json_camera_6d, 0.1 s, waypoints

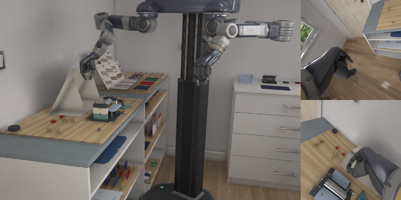R -331 -120 1637, 4 98 17, -100 3 4, 3, tips 15 35 124, 16 60 125, 7 45 63, -10 42 56, -22 42 51. L 211 -72 1271, 0 96 27, 82 -15 55, 12, tips 15 -28 124, 15 -66 125, 6 -44 74, -10 -40 66, -22 -39 59. Base. Camera 569, 1 -96 -27
{"right": {"position": [-0.331, -0.120, 1.637], "rotation": [-0.031, 0.176, -0.984, -0.999, 0.029, 0.037], "gripper": 0.003, "thumb": [0.015, 0.035, 0.124], "index": [0.016, 0.060, 0.125], "middle": [0.007, 0.045, 0.063], "ring": [-0.010, 0.042, 0.056], "little": [-0.022, 0.042, 0.051]}, "left": {"position": [0.211, -0.072, 1.271], "rotation": [-0.567, -0.226, 0.792, 0.824, -0.150, 0.546], "gripper": 0.012, "thumb": [0.015, -0.028, 0.124], "index": [0.015, -0.066, 0.125], "middle": [0.006, -0.044, 0.074], "ring": [-0.010, -0.040, 0.066], "little": [-0.022, -0.039, 0.059]}, "base": [0.000, 0.000, 0.000]}

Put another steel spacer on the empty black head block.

{"right": {"position": [-0.317, -0.089, 1.632], "rotation": [0.139, 0.172, -0.975, -0.989, 0.076, -0.128], "gripper": 0.000, "thumb": [0.016, 0.043, 0.121], "index": [0.018, 0.051, 0.122], "middle": [0.007, 0.045, 0.063], "ring": [-0.011, 0.043, 0.056], "little": [-0.021, 0.041, 0.052]}, "left": {"position": [0.211, -0.071, 1.271], "rotation": [-0.562, -0.230, 0.795, 0.827, -0.152, 0.541], "gripper": 0.012, "thumb": [0.015, -0.028, 0.124], "index": [0.015, -0.066, 0.125], "middle": [0.006, -0.044, 0.074], "ring": [-0.010, -0.041, 0.065], "little": [-0.021, -0.039, 0.059]}, "base": [0.000, 0.000, 0.000]}
